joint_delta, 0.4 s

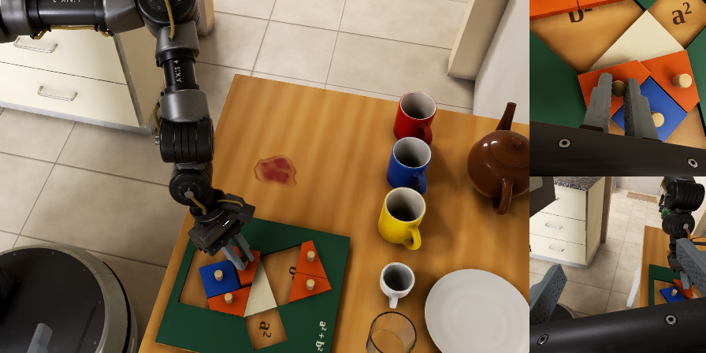R joints 44 66 -26 123 -47 48 -129, 392 -216 326, -14 97 -18, 91 20 36, 110. L joints 92 20 -114 96 -44 -23 -46, 625 87 53, 47 -24 -85, -45 -89 0, 13. Torso joints 656. Camera 788 -378 1117, -13 52 -84, 97 24 -1

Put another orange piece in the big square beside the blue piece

L495499498498504497497487
